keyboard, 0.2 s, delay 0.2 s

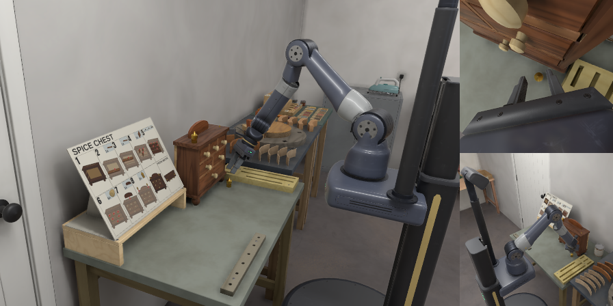R 39 600 1434, -50 85 -17, -31 0 95, 41. Base. Camera 685, 2 35 94, 100 -5 0

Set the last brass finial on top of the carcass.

> f22 s1
